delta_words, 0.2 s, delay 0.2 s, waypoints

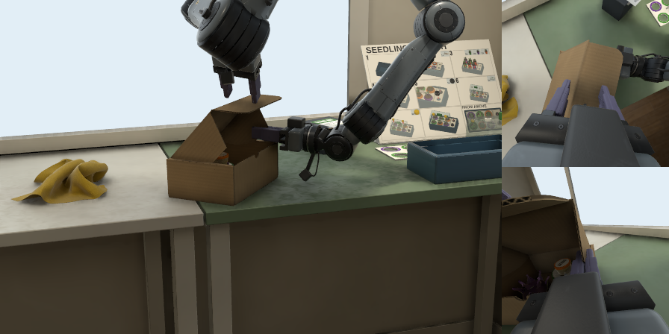R 10 408 1790, -93 -5 37, 37 1 93, 6. L -25 293 1684, 9 81 58, 93 14 -34, 56. Base. Camera 521, 0 27 96, 100 2 0

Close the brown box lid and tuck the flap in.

R right 1 near 2 tipnear 1 ccw 1 close 6 L left 6 down 18 tipaway 1 ccw 1 close 1 B500500500
